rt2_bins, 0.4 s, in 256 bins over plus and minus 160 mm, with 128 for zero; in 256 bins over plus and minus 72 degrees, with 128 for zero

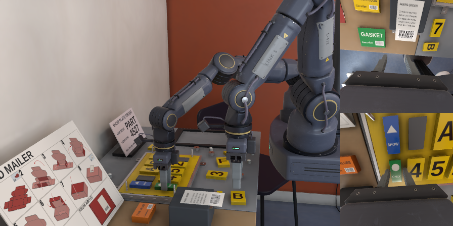R 505 216 832, 0 0 -100, 0 -100 0, 37. L 263 400 957, 0 0 -100, 0 -100 0, 51. Base. Camera 202 1341 1413, 23 -93 -28, -97 -23 -4

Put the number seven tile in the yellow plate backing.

0 122 110 164 128 128 122 169 146 94 119 128 128 129 130 128 128 128
